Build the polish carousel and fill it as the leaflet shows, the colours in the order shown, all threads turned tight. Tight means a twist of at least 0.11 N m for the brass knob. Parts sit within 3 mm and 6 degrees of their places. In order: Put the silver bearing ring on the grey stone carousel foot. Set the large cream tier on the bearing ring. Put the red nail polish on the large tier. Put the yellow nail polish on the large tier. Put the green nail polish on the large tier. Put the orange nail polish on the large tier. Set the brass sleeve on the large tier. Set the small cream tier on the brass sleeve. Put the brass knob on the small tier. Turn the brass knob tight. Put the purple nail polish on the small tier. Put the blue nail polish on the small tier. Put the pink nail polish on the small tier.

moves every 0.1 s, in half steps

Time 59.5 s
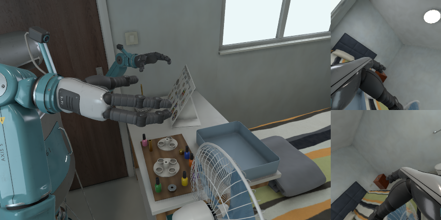C530 R491543336585518550550506414096t515488623i521606624m504606625e437600303 L487577473528508404406521474096t515512623i521394624m504394625e403633526

B529510500
B528509501
B517505500
hold
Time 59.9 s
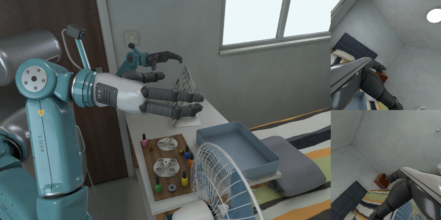C530 R504544340584518550550506414096t515488623i521606624m504606625e448600307 L499578477528508404406521474096t515512623i521394624m504394625e414633530

hold
hold
hold
hold
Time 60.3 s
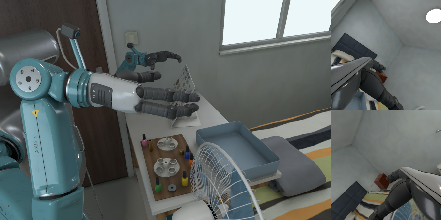C530 R501543339585518550550506414096t515488623i521606624m504606625e448600307 L498577477528508404406521474096t515512623i521394624m504394625e413633530

hold
hold
hold
hold
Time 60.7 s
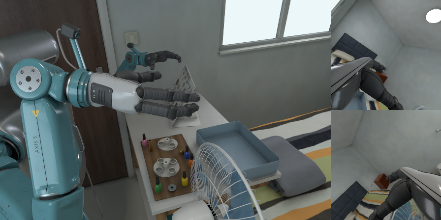C530 R502543340584518550550506414096t515488623i521606624m504606625e448600307 L498577477528508404406521474096t515512623i521394624m504394625e413633530

Lm500503500
Li498500500m500520498
Li496500500m500547483
Li495500500m502555459
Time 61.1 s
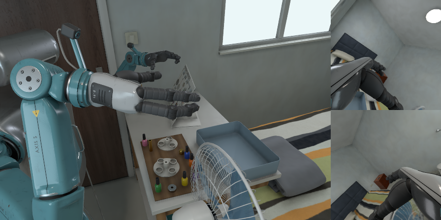C530 R502543340584518550550506414096t515488623i521606624m504606625e448600307 L498577477528508404406521474090t515512623i519395624m504420621e413633530

Lm502537455
Li498500500m502514469
hold
hold
